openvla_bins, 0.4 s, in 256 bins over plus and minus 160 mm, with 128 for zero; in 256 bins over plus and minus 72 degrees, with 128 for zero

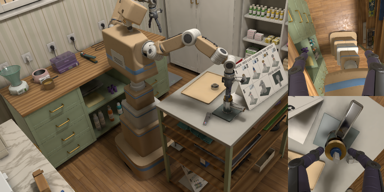R 513 4 1694, 13 81 57, -39 57 -72, 54, tips 0 -35 146, 0 35 146. L 89 -549 2261, 14 80 58, 56 42 -71, 126, tips 0 75 146, 0 -74 147. Base. Camera 2035, -14 -80 -58

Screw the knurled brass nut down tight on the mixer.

128 128 128 122 90 102 109 128 128 128 128 128 128 128 128 128 128 128 128 255 128 128 128 128 128 128 128 128 128
